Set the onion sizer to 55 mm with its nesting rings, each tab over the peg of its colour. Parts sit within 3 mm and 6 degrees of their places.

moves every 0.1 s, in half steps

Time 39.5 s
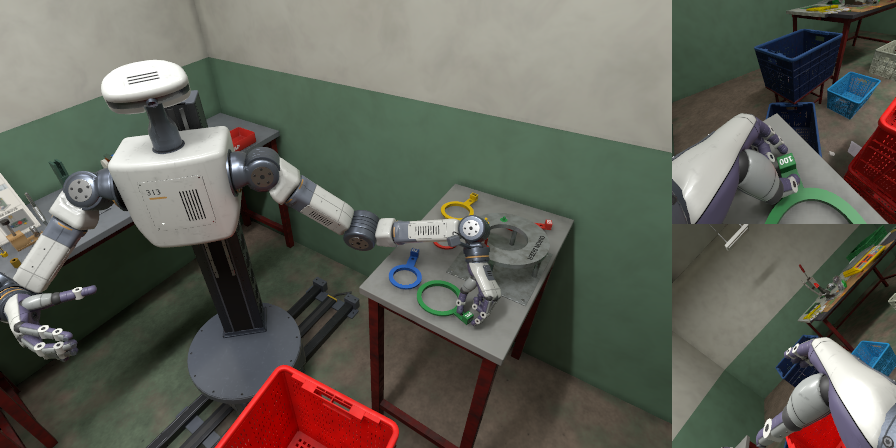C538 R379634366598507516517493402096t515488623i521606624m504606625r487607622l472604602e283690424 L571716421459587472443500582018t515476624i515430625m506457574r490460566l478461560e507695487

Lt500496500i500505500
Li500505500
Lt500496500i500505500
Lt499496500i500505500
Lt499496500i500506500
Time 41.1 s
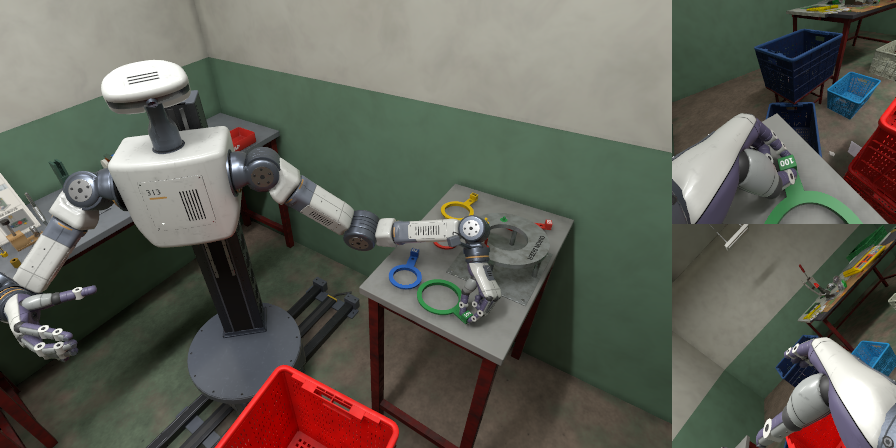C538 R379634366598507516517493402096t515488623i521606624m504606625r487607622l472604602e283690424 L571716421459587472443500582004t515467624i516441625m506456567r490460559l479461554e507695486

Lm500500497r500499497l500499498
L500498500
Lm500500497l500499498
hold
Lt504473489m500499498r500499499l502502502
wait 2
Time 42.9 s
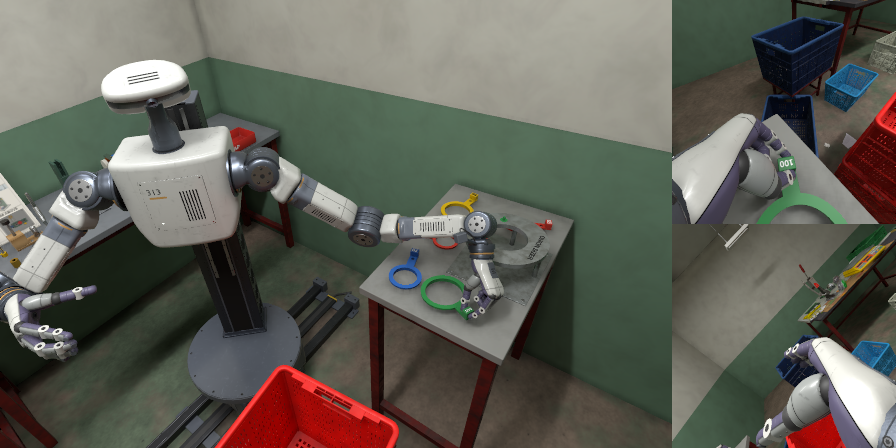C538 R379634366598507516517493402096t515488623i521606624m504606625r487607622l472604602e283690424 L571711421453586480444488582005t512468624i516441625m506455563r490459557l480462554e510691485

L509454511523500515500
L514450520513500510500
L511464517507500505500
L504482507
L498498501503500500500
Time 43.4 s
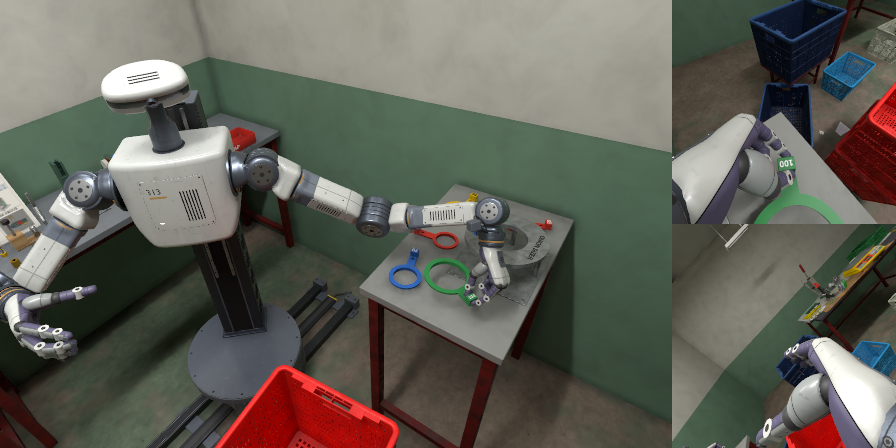C538 R379634366598507516517493402096t515488623i521606624m504606625r487607622l472604602e283690424 L573703424447584487445478580005t512468624i516441625m506455563r490459557l480462554e516682484

hold
hold
L502488506500488500500
L504476512498476501500
L509468521498464501500
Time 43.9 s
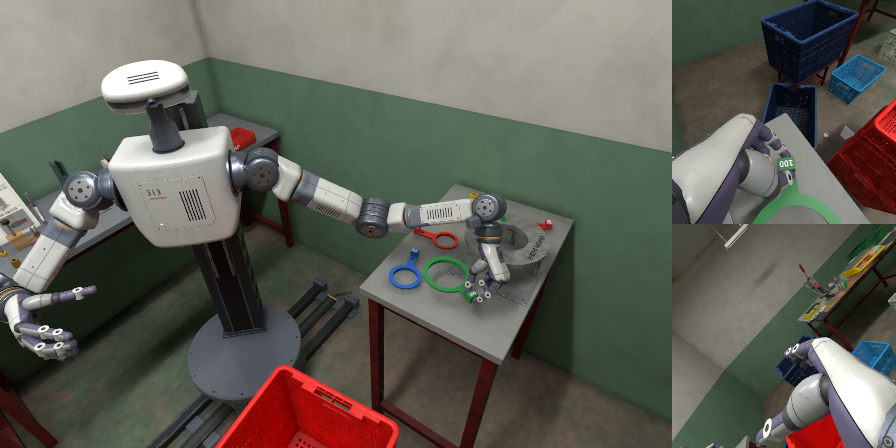C538 R379634366598507516517493402096t515488623i521606624m504606625r487607622l472604602e283690424 L573700425449584482437478574005t511468624i516441625m506455563r490459557l480462554e515683486

L512468527500460500500
L514468533499458498500
L515468537499458498500
L517468540500460500500
L517470540500460500500
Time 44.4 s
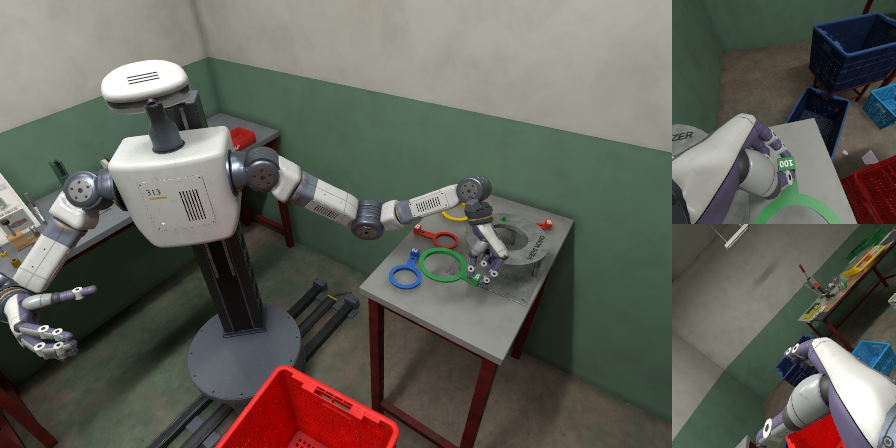C538 R379634366598507516517493402096t515488623i521606624m504606625r487607622l472604602e283690424 L577693433459584465415479549005t511468624i516441625m506455563r490459557l480462554e512689490

L517470540500460500500
L519472542502458499500
L519472542502458499500
L519472542500460500500
L520472543500460500500
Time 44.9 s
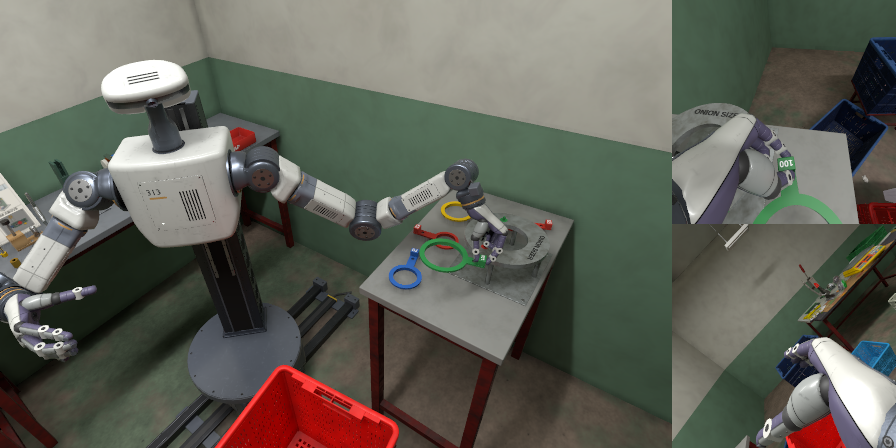C538 R379634366598507516517493402096t515488623i521606624m504606625r487607622l472604602e283690424 L583686443475584453403480516005t511468624i516441625m506455563r490459557l480462554e510691493

L520474543500460500500
L520476543502458499500
L520476543502458499500
L521476545502458499500
L520476546499458498500
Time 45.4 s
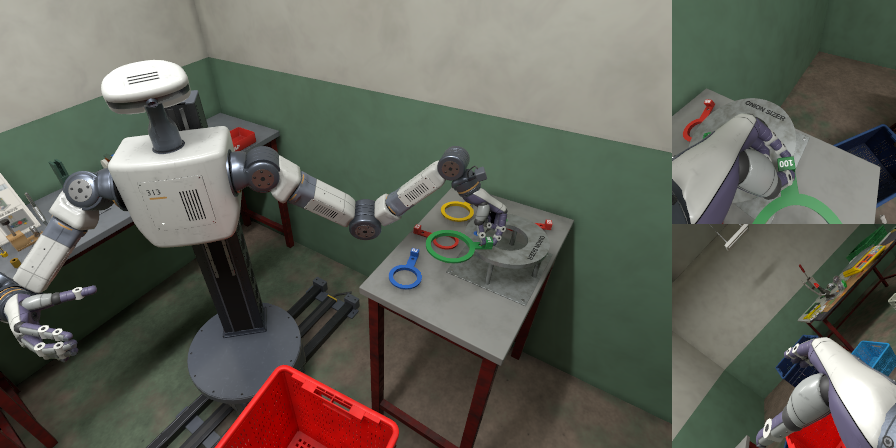C538 R379634366598507516517493402096t515488623i521606624m504606625r487607622l472604602e283690424 L588680454494585447403482481005t511468624i516441625m506455563r490459557l480462554e510691494

L518478544499460498500
L520480543502458499500
L520480543503458500500
L520480543502460499500
L521482545502460499500
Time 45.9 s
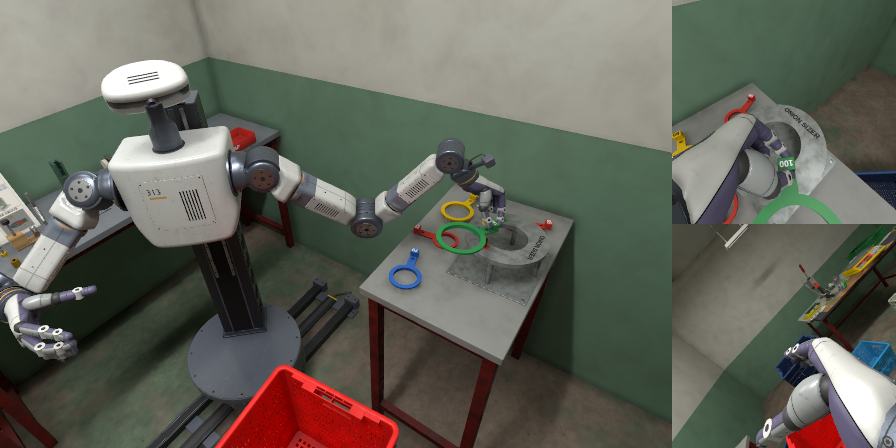C538 R379634366598507516517493402096t515488623i521606624m504606625r487607622l472604602e283690424 L594675465514585449415483449005t511468624i516441625m506455563r490459557l480462554e511690495

L521484545500458500500
L523486544500458500500
L523486544502458499500
L523488544502458499500
L521490545502458499500
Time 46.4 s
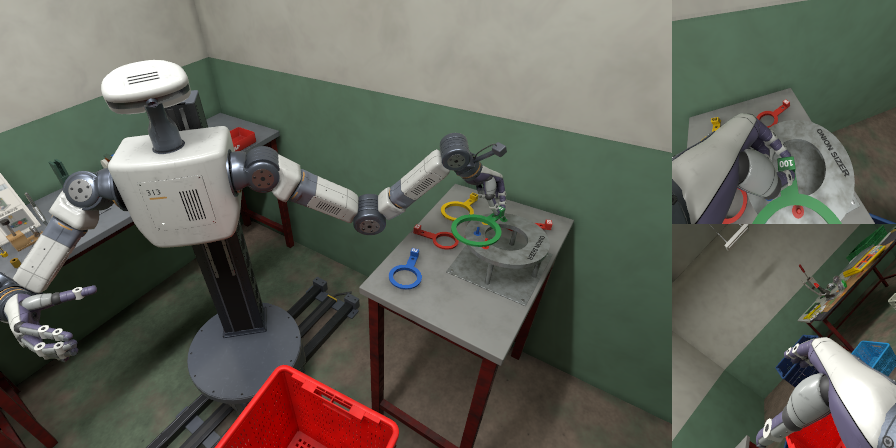C538 R379634366598507516517493402096t515488623i521606624m504606625r487607622l472604602e283690424 L600672476532585457438484423005t511468624i516441625m506455563r490459557l480462554e513687495

L522494546500460500500
L524496545502460499500e512480506
L523502544502458499500e512480506
L523504544502458499500
L523512544500458500500
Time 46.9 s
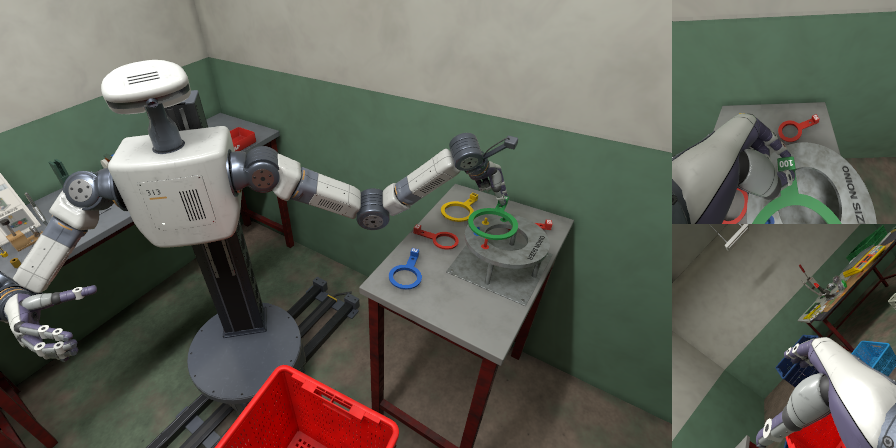C538 R379634366598507516517493402096t515488623i521606624m504606625r487607622l472604602e283690424 L606672487545585472468486406005t511468624i516441625m506455563r490459557l480462554e515683495

L524522545500460500500
L523538541503462500500
L519554536503466500500
L515560524500476500500
L507554512500488500500
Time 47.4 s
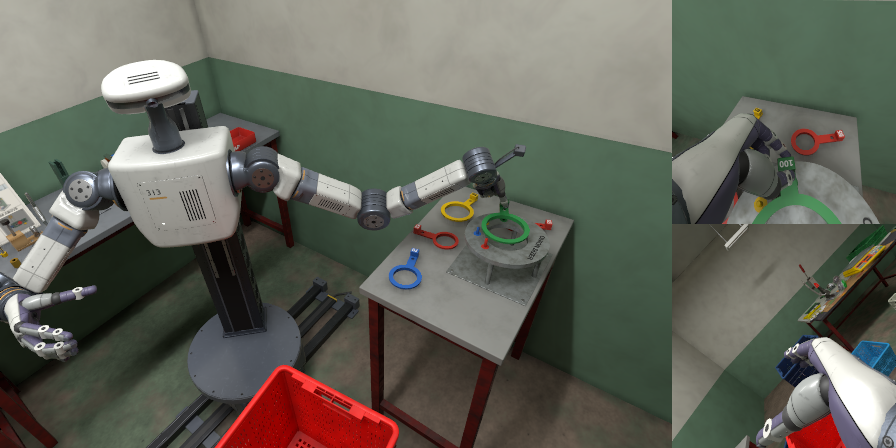C538 R379634366598507516517493402096t515488623i521606624m504606625r487607622l472604602e283690424 L612683496551585486494486401005t511468624i516441625m506455563r490459557l480462554e516682494

L502534506
hold
hold
L499498498497500500500
hold
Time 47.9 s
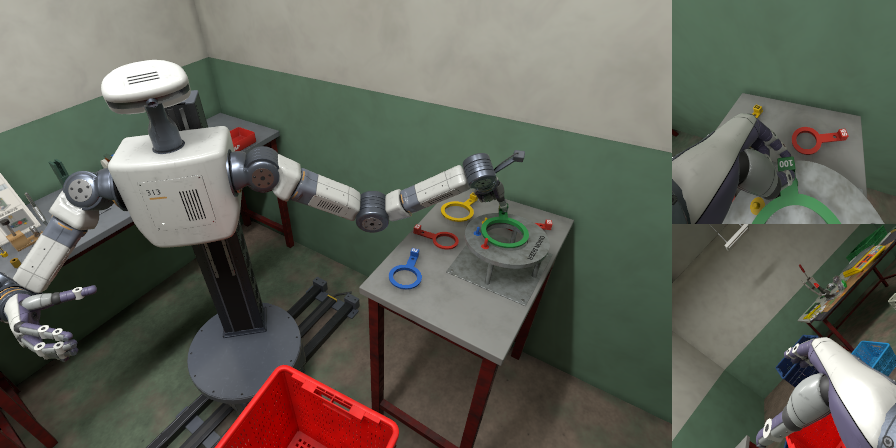C538 R379634366598507516517493402096t515488623i521606624m504606625r487607622l472604602e283690424 L612686497551585486495486401005t511468624i516441625m506455562r490459557l480462554e515684493

L502500499499498498500
L504498499502494499500
L506498498503494497500
L503498497505496496500e502496506
L500502497
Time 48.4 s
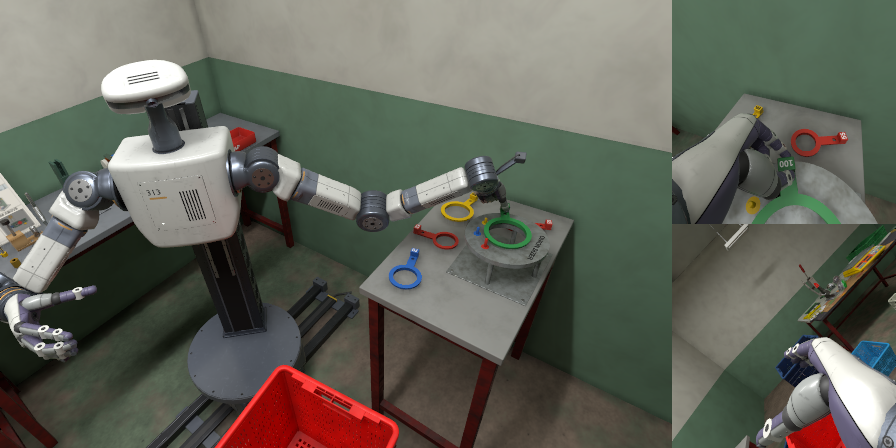C538 R379634366598507516517493402096t515488623i521606624m504606625r487607622l472604602e283690424 L613686496553584490499489401005t511468624i516441625m506455562r490459557l480462554e515683493

L499506498503500500500
L500510500498502501500
L500514500496502501500
L501512502493500501500
L500510503493500501500
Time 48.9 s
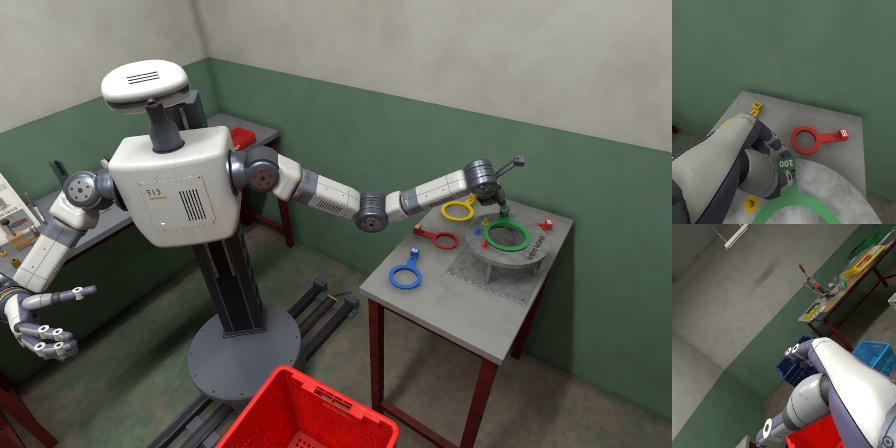C538 R379634366598507516517493402096t515488623i521606624m504606625r487607622l472604602e283690424 L613689496553584488498487401005t511468624i516441625m506455562r490459557l480462554e515684494

L500508503493500501500
L500508503494500502500
L501506502
L500506500
L500506500498500501500
